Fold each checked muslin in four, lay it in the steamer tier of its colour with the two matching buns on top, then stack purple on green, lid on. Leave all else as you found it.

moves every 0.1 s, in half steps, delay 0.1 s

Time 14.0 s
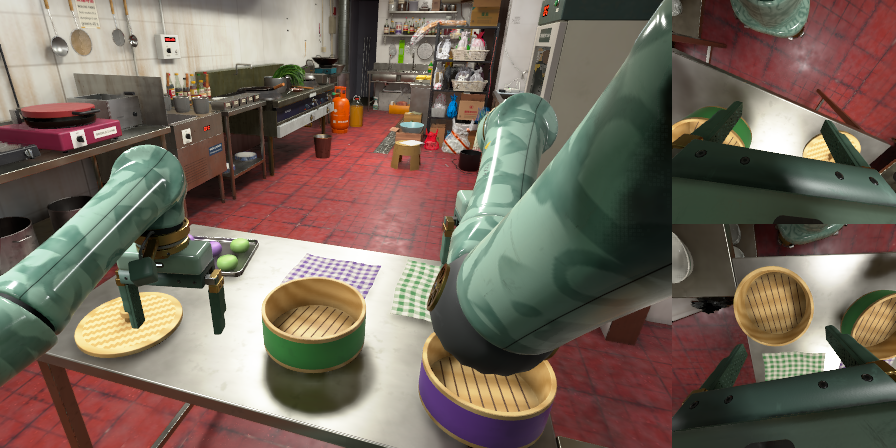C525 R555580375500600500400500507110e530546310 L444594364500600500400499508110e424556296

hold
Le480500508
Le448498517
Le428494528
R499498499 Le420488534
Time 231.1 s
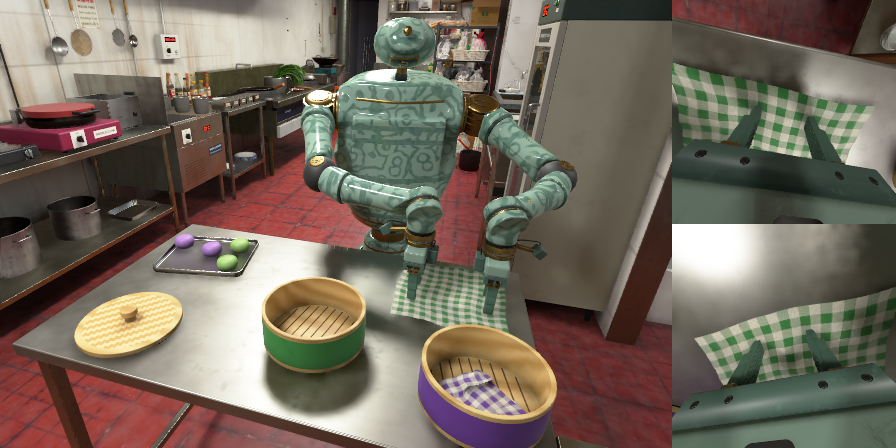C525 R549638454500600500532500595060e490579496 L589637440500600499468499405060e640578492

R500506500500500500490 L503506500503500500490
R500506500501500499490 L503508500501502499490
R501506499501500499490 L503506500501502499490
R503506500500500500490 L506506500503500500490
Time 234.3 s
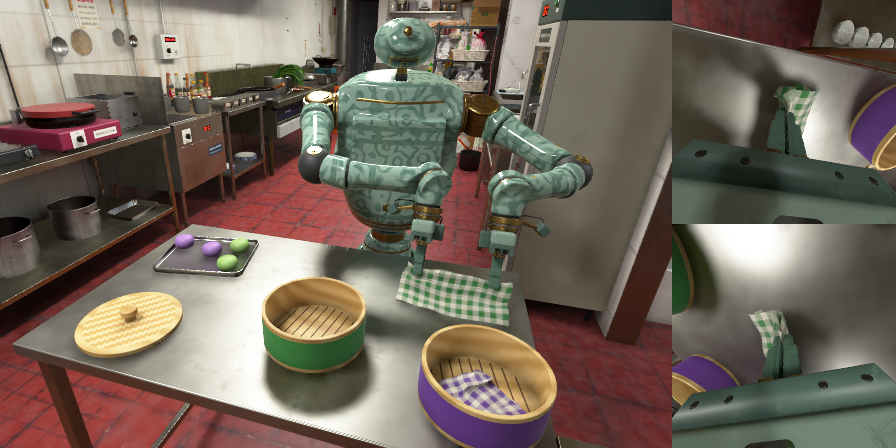C525 R552628457488593466530536588002e487573494 L591627443489594467470465411002e656578503

R513530547486500505500 L516528548484500506500
R512526540488500505500 L514526542486500505500
R510522532490500507520 L512522535487500504520
R506512519 L509514522
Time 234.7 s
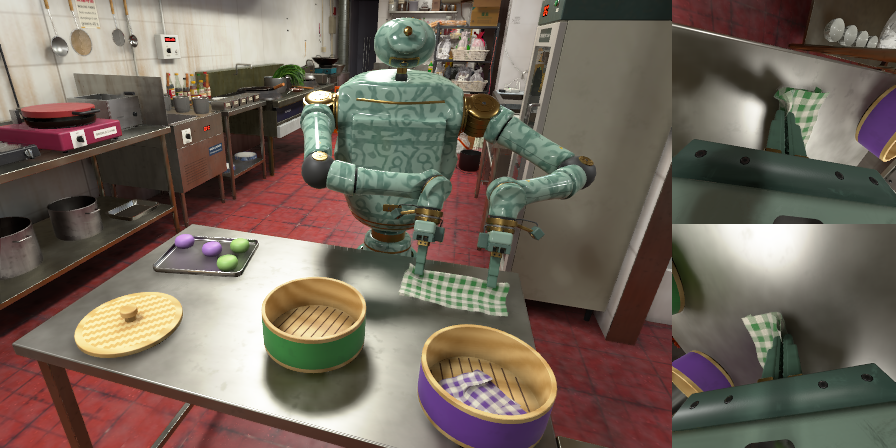C525 R554634465485589457529546584004e490576495 L594633451485589457471455416002e664580512

R501504507499500501500
hold
R500500503 L500500506
R506498519506500497500 L505500520504500499500
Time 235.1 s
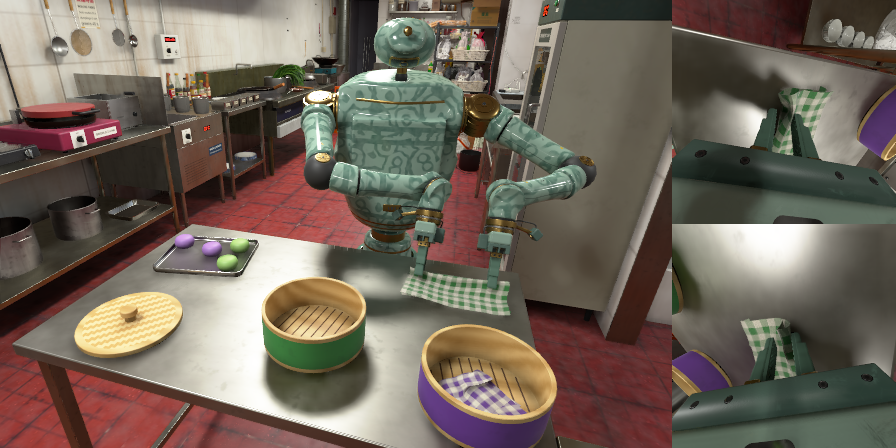C525 R555634466484588456528547584022e491576495 L595634452485589456471454416022e665580513

R512498535510500496500 L511498536509500498500
R516494545514500495500 L515494546514500495500
R515486546519500494500 L515486546519500494500
R507462531526500490500 L508462530527500491500
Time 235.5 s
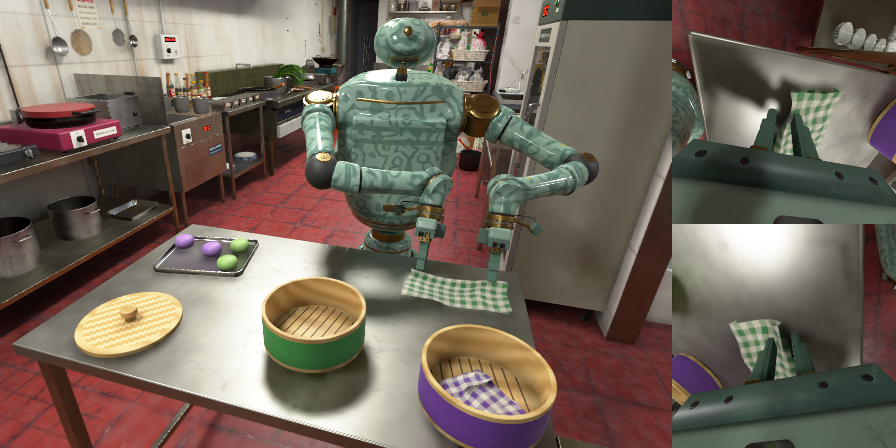C525 R558633475488593465530537588022e491576495 L598632461488593465470463412022e667577515

R494442514529500490538 L501444510532498490538
R474446507523500493500 L492448500523488493500
R456462511514500495500 L486464496514478498500
R440476514509502498500 L485480495508470500500
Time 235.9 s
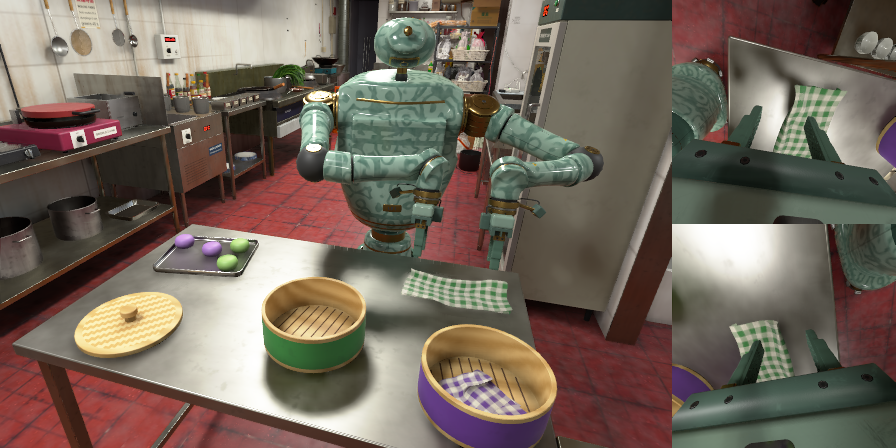C525 R552623478493598481531520593060e483569493 L597623462494598481477480405060e663572507

R430482515506502497500e427492506 L482488495506466500500
R424484515504500499500e424496512 L481492493506464500500
R426486516506500500500 L479492495504464502500
R426486516506500500500 L482492495504464502500
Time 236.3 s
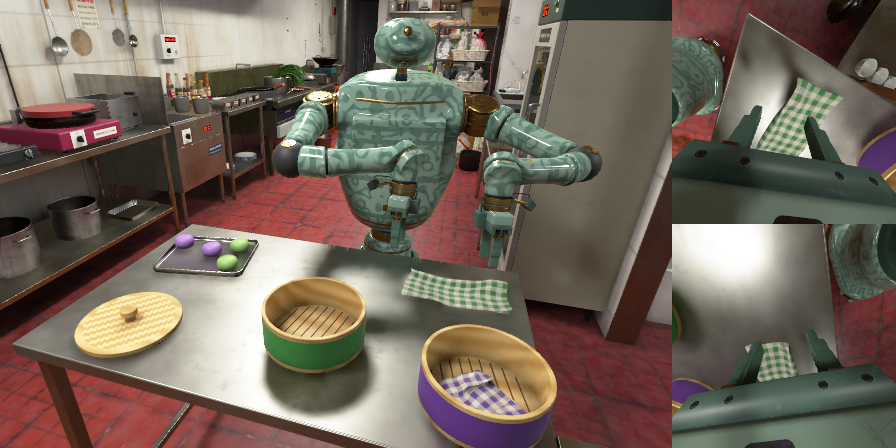C525 R537619481495599485532516593060e467567495 L592621461498599484503484401060e658571502

R424484518504500499500 L481492493506464503500
R423484516504500499500 L479492495506464503500
R426486516506500500500e429494532 L480492496504464502500
R426486516506500500500 L482492495504464502500
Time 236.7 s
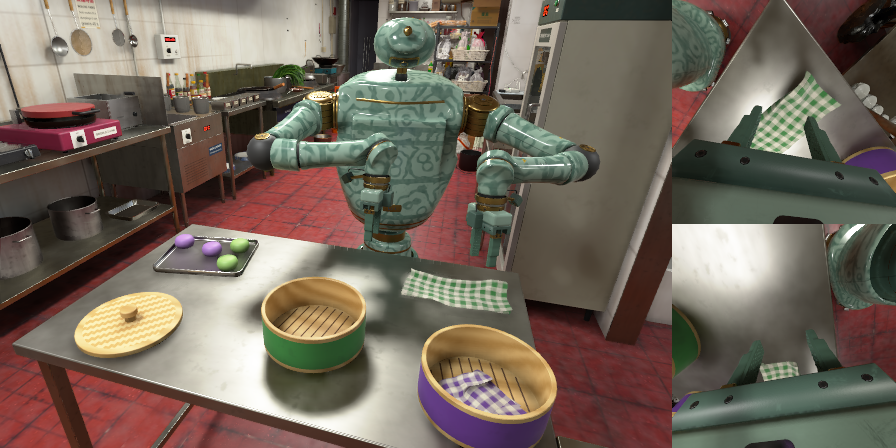C525 R520616484496599488532512594060e451565501 L588619459500599487530488405060e654569497

R426486516504500499500 L482494495504464502500
R426486516504502499500 L479492495504464502500
R424484518504502499500 L479492495504464502500
R426484516506500500500 L482492495504464502500
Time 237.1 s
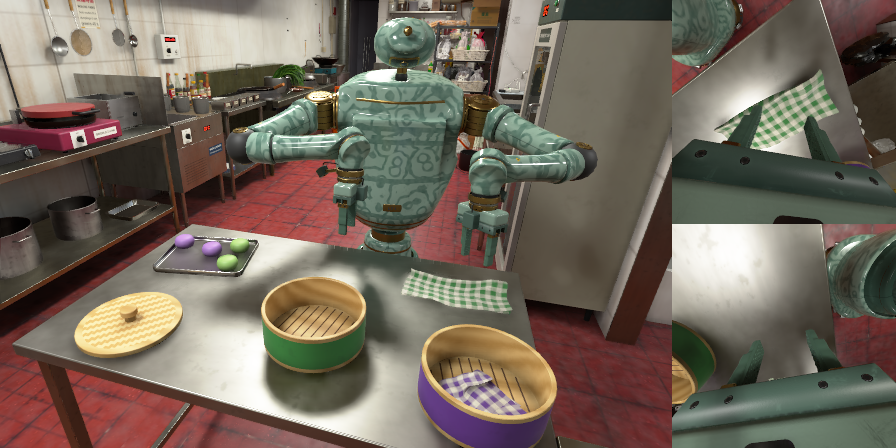C525 R506613487497600491533509594060e439564509 L584618458501600490552491415060e650567494

R426486516506500500500 L480492496504466502500
R426484516504500499500e443492562 L479492495504464502500
R427486518504500499500e450496564 L479492495504464502500
R426486516506500500500 L480492496506464503500
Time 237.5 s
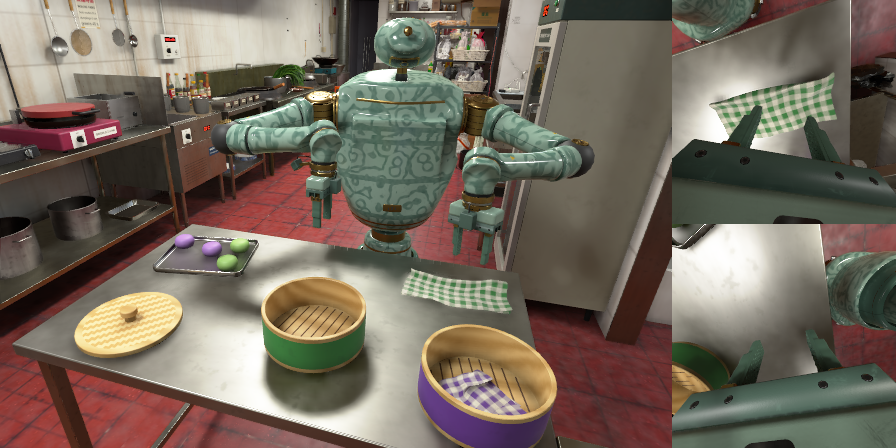C525 R488609491498600495532505594060e423561525 L579616456502600495576495435060e644563489

R426484516506500500500 L480492496506466503500
R427484515504500499500 L482492495504466502500
R430486515504500499500 L482492495504466502500
R437488514504500499500 L482492495504468502500
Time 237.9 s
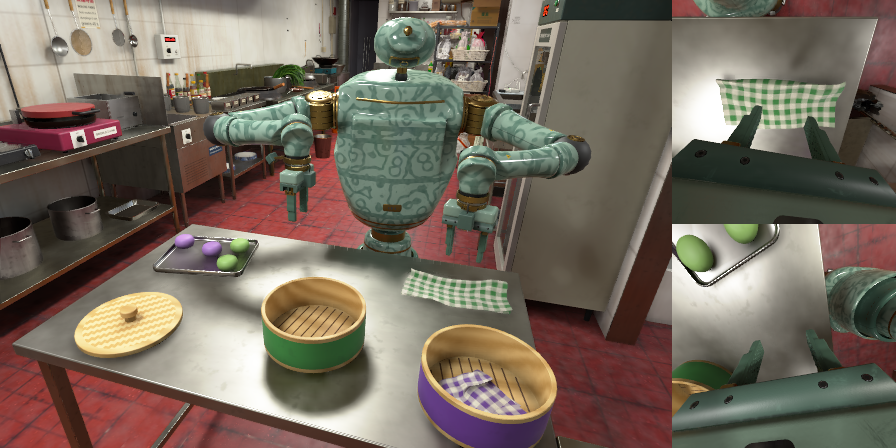C525 R472606494499600499532501595060e415558539 L575615455501600499590499457060e640561487

R451490512 L485494498503476500500
R471494507503500500500 L493498498501486501500
hold
hold
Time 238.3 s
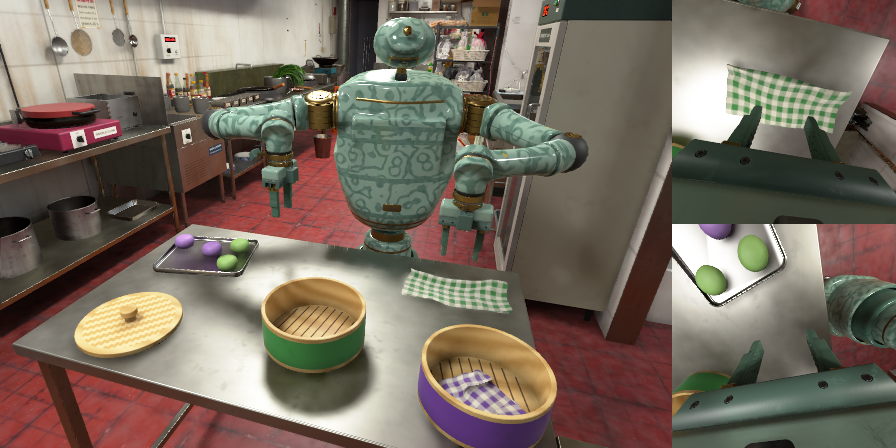C525 R465605495500600501532499595060e413556545 L573614455500600501595500468060e638560486

R501498501
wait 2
L501498501
hold
L500498503
hold
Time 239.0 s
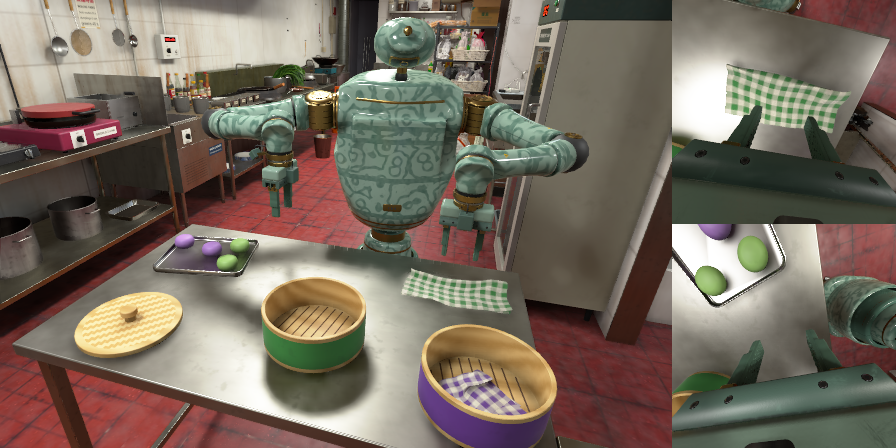C525 R465605495500600501532499595060e413556545 L573614455500600501595500468060e639559486

hold
hold
L499506493500502500500
L497518479500504500500
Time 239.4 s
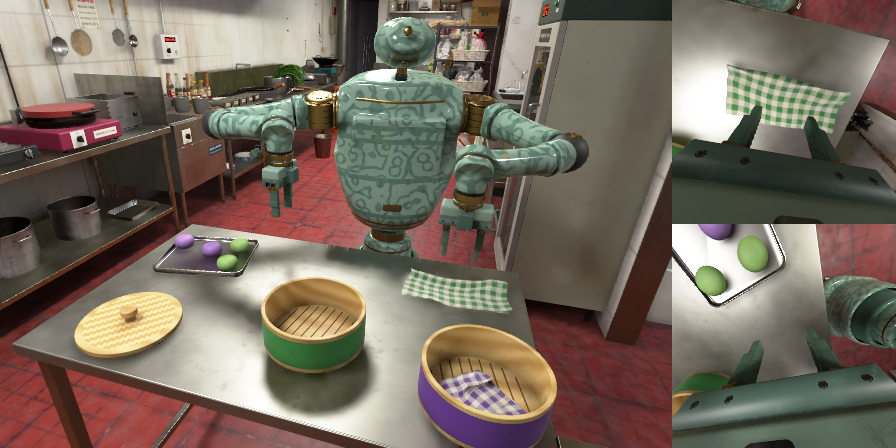C525 R465605495500600501532499595060e413556545 L573615454500600501594500467060e638560486

L496538471500504500500
L496564474497504500500
L497572481
L499564493
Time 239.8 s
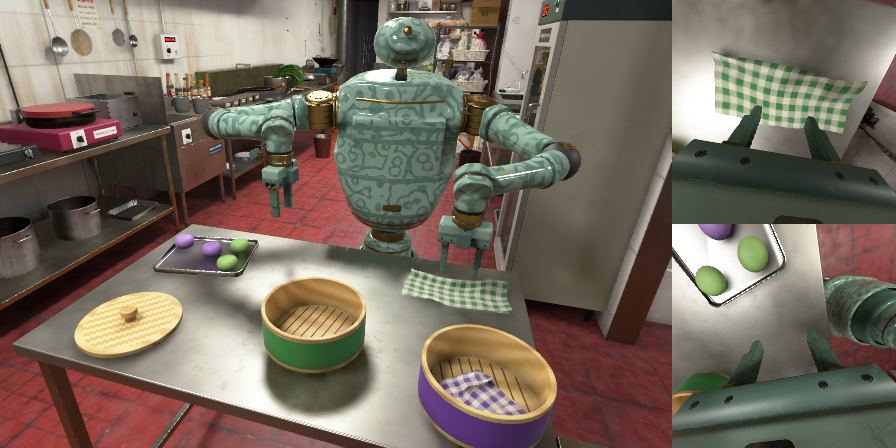C525 R465605495500600501532499595060e413556545 L572627449500600500594500465060e634567486

L500552500
L500544503500502500500
L501530501
L501516501
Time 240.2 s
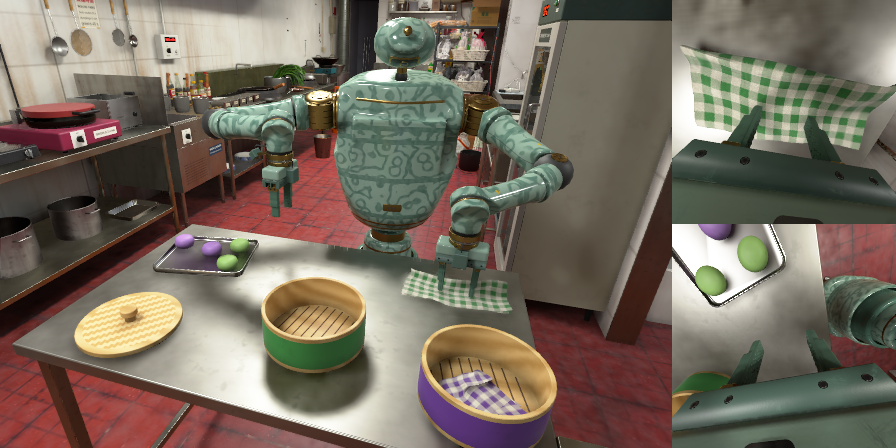C525 R465605495500600501532499595060e413556545 L572636449500600500593500464060e633573487

L500508500
L500506500
L501506501
L501508501
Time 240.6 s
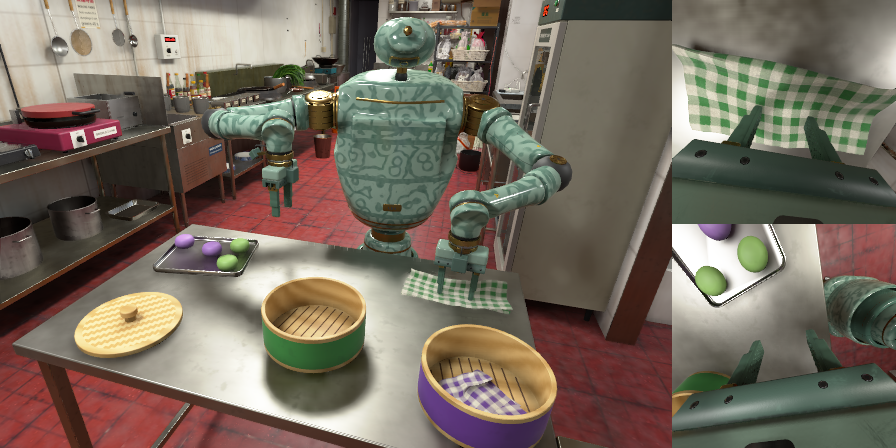C525 R465605495500600501532499595060e413556545 L572637449500600500593500464060e633574487

L501506501500498500490
L501506504500498500490
L501506504501500499490
L503506506501500499490
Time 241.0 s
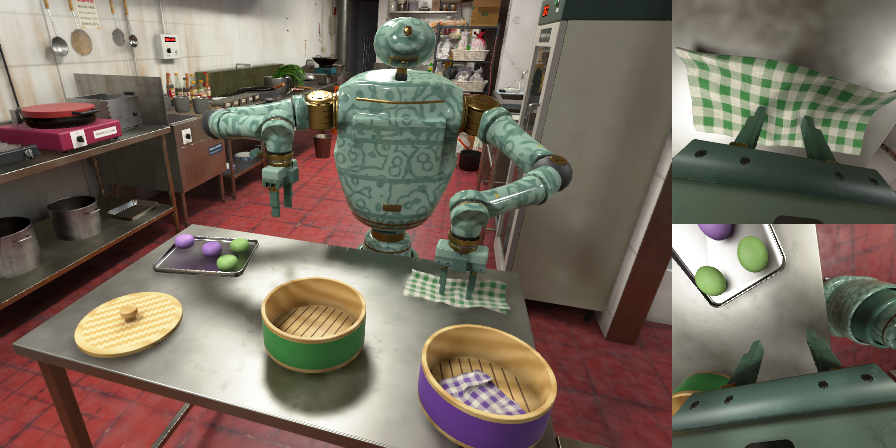C525 R465605495500600501532499595060e413556545 L572637449500600499594500465050e633574487

L503506506501500499490
L504506504500500500490
L504506504500500500490
L503506503503500500490
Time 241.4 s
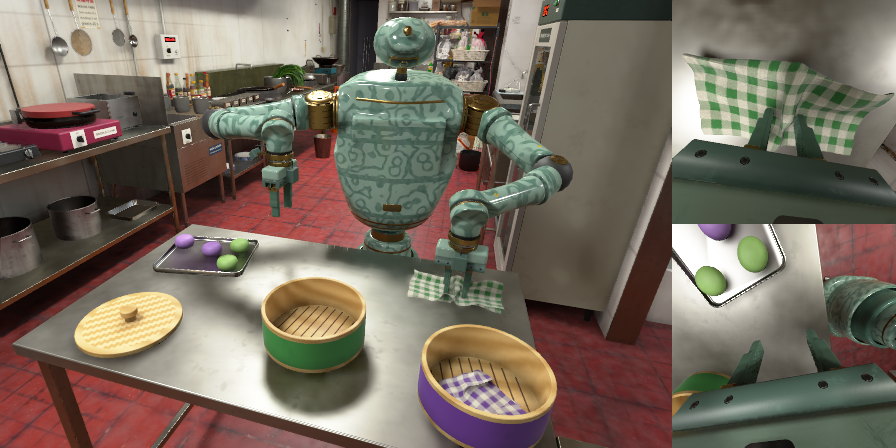C525 R465605495500600501532499595060e413556545 L572637449500600499594500465030e634574487

L503506503503500500490
L501506504501500499490
L501506504501500499490
L500506503501502499494
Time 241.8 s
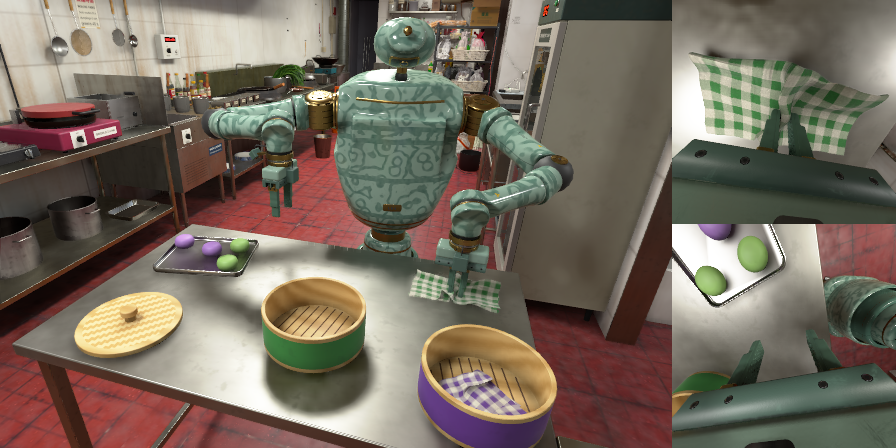C525 R465605495500600501532499595060e413556545 L573637449500600499594500465013e634574487

L500506503500502500494
L500506503500500500495
L501506501503500500495
L501506501503500500495
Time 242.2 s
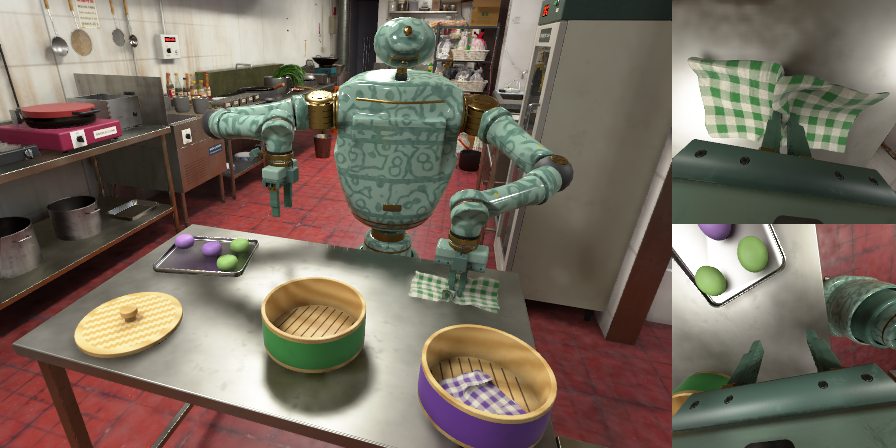C525 R465605495500600501532499595060e413556545 L573637449500600499593500464010e634574487

hold
hold
L501480501
L501458501
L500428500
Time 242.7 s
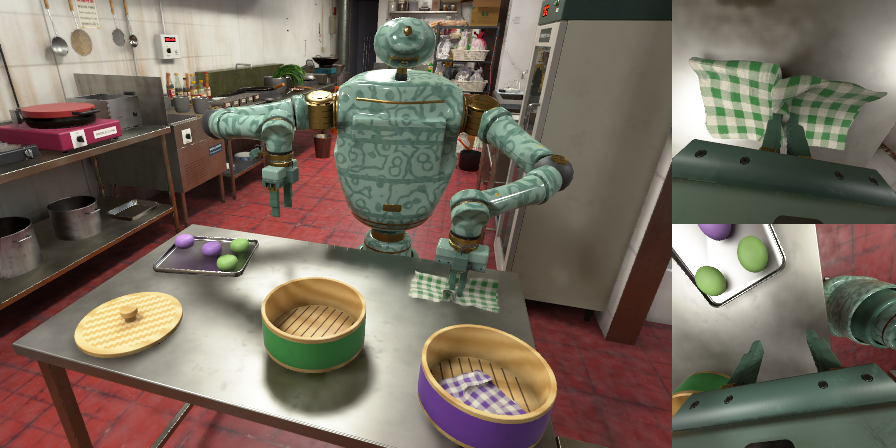C525 R465605495500600501532499595060e413556545 L573636449500600500593500464009e634573487

L503406503
L512396508
L528400516
L550414525
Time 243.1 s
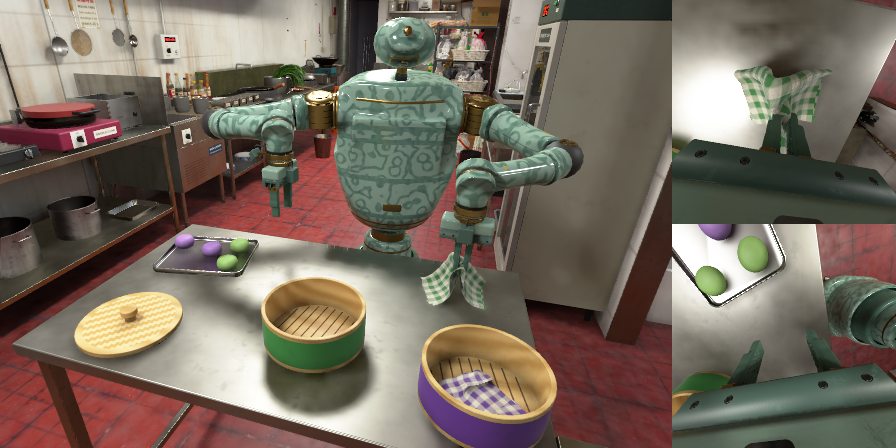C525 R465605495500600501532499595060e413556545 L574615450500600499593500464009e639559486

L570430536
L583448544
L590460548
L591466547
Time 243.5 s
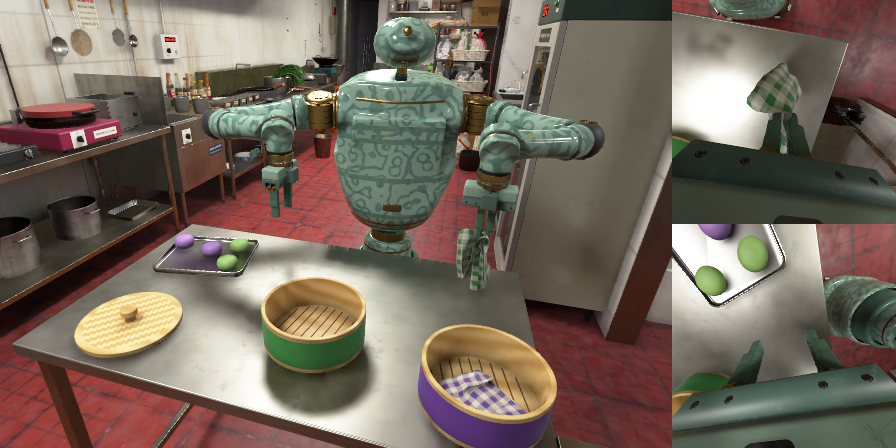C525 R465605495500600501532499595060e413556545 L590601458499600499593500464009e655551495

L594464547
L592466548
L592466548
L592466548
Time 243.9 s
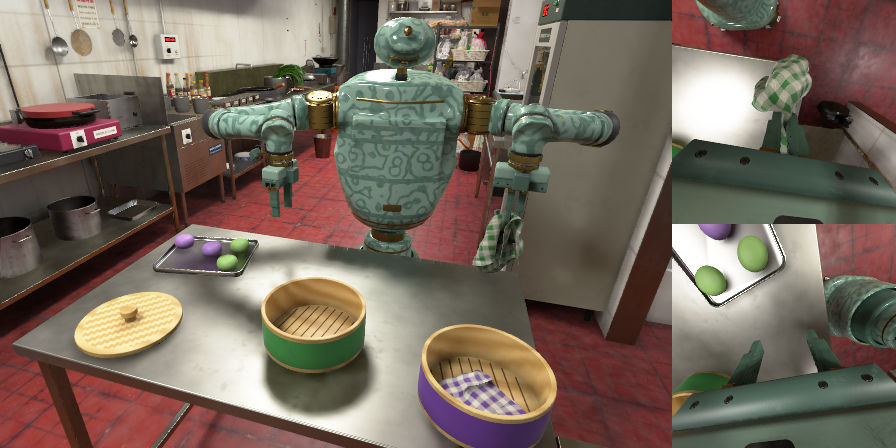C525 R465605495500600501532499595060e413556545 L609594468500600499593500464009e671547511

L588466547
L572472538
L551480527
L526490514
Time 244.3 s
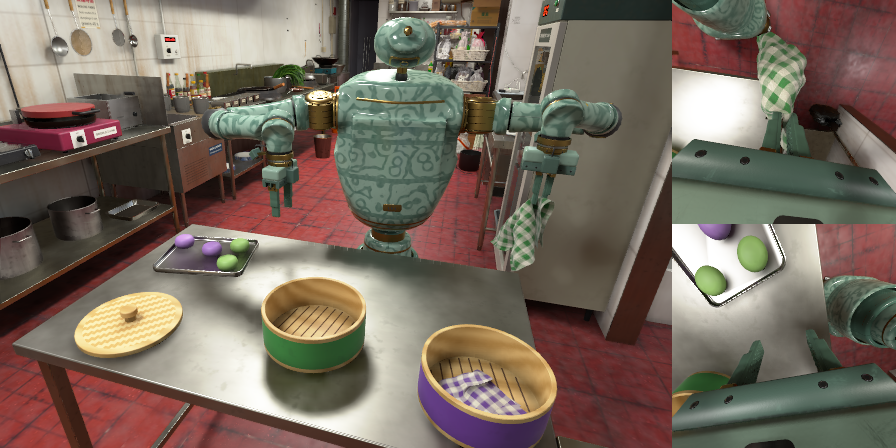C525 R465605495500600501532499595060e413556545 L625588476500600499593500464009e678546524

L510498505
hold
hold
hold
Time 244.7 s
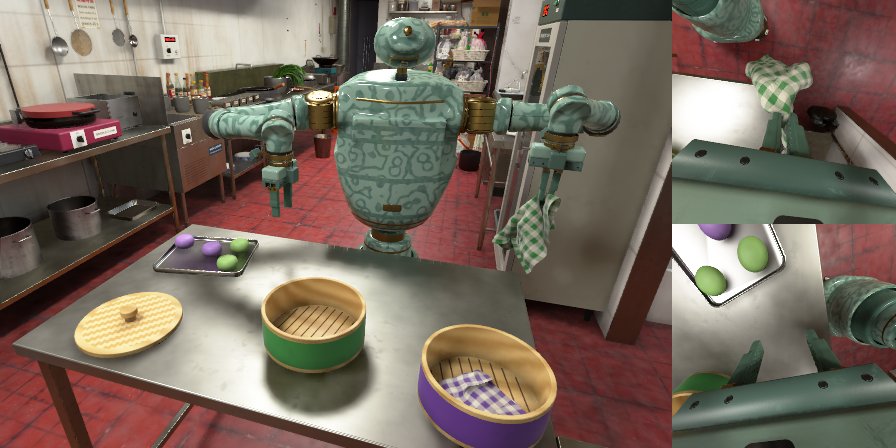C525 R465605495500600501532499595060e413556545 L629587478500600500593500464009e679546527

B501499498
B502498490
B504495480
B506492469
